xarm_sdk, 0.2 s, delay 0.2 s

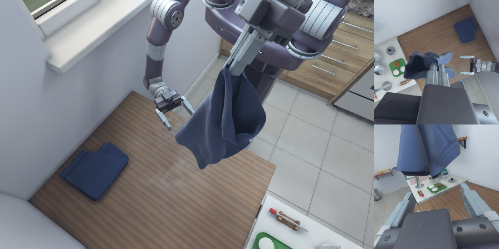R 492 22 284, 25 97 3, 97 -25 -1, 94. L 508 174 666, 50 -9 -86, -36 -93 -12, 3. Base. Camera 790 308 957, -38 -33 -86, -69 73 3
right.set_servo_cartesian([492.1, 21.7, 283.6, -24.4, -87.9, -80.0])
right.set_gripper_position(850)
left.set_servo_cartesian([508.1, 173.8, 666.4, -172.4, -29.4, -25.1])
left.set_gripper_position(23)
base.move(0.0, 0.0, 0.0)

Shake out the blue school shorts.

right.set_servo_cartesian([482.4, 23.2, 273.6, -7.2, -84.0, -97.1])
left.set_servo_cartesian([508.7, 172.2, 666.7, -165.5, -27.1, -39.9])
left.set_gripper_position(25)
